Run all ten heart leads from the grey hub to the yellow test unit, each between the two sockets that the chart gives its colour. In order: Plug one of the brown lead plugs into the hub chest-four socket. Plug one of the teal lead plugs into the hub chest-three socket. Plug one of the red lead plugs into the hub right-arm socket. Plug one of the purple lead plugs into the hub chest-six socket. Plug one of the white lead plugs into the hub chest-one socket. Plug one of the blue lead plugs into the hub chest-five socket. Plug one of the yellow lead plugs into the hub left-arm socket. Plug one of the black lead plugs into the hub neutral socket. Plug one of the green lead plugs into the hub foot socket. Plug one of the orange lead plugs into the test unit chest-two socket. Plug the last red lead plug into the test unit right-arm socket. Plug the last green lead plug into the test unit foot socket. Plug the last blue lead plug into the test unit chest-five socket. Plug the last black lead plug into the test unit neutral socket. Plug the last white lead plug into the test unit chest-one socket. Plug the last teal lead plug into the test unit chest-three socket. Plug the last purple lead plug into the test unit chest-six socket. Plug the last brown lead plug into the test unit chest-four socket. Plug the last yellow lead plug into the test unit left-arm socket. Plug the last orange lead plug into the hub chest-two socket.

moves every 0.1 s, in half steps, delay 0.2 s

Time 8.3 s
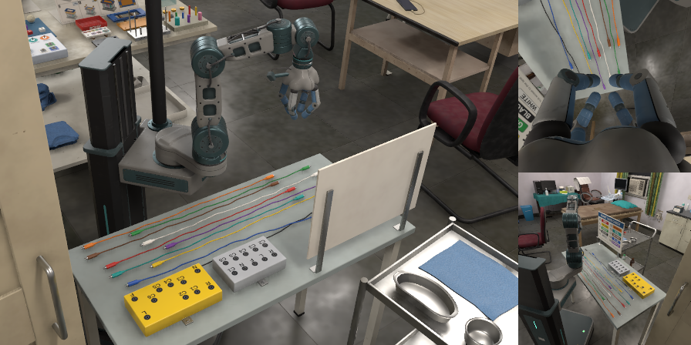C537 R541750660500600500544500590028t500476657i524500657m500524657r476500658e472702652

R499500498500502500500 B502500430
B502500426
B502500424
B503500423
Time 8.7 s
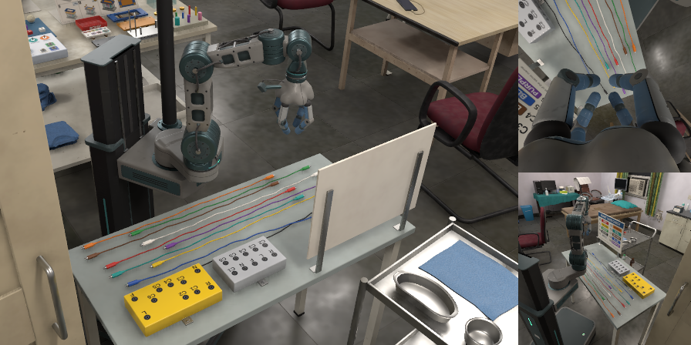C537 R535750638500600500562500579028t500476657i524500657m500524657r476500658e466702644

B503500425
B502500429
B502500435
B502500443
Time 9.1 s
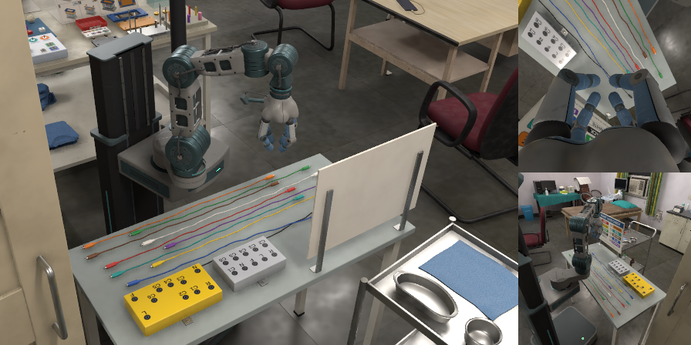C537 R523750614500600500578500562028t500476657i524500657m500524657r476500658e457702636

B501500453
B501500464
R501500502 B501500476
B500500488
